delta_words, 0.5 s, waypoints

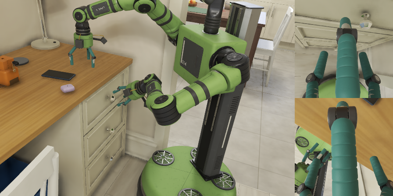R -257 503 1180, 1 100 1, -79 0 61, 102. L -84 658 1154, -65 63 43, -2 -58 81, 64. Camera 1347, 4 49 87, 100 -8 0

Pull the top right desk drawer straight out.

R left 45 down 15 near 114 ccw 15 L left 4 down 58 away 72 tipaway 13 cw 5 tipleft 24
